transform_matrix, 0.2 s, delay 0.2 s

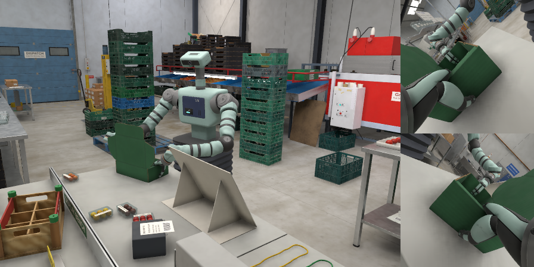R 501 -161 17, 0 21 -98, 2 98 21, 6, tips 12 31 103, 18 48 105, 3 50 104. L 481 89 17, 1 -15 -99, -8 99 -15, 5, tips 13 -34 102, 17 -50 104, 4 -51 103. Base. Camera 1588 1293 655, -75 -62 -24, -64 77 1
right matrix: -1.000 0.017 0.002 0.501 0.017 0.978 0.207 -0.161 0.002 0.207 -0.978 0.017; gripper: 0.006; thumb: 0.012 0.031 0.103; index: 0.018 0.048 0.105; middle: 0.003 0.050 0.104
left matrix: -0.997 -0.077 0.012 0.481 -0.078 0.985 -0.152 0.089 0.000 -0.152 -0.988 0.017; gripper: 0.005; thumb: 0.013 -0.034 0.102; index: 0.017 -0.050 0.104; middle: 0.004 -0.051 0.103
base: 0.000 0.000 0.000

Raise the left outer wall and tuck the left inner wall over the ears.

right matrix: -1.000 0.017 0.003 0.502 0.017 0.978 0.210 -0.160 0.001 0.210 -0.978 0.016; gripper: 0.000; thumb: 0.015 0.042 0.099; index: 0.017 0.045 0.103; middle: 0.004 0.047 0.103
left matrix: -0.997 -0.077 0.009 0.481 -0.077 0.991 -0.108 0.088 0.000 -0.108 -0.994 0.021; gripper: 0.000; thumb: 0.018 -0.066 0.082; index: 0.016 -0.028 0.093; middle: 0.004 -0.041 0.099
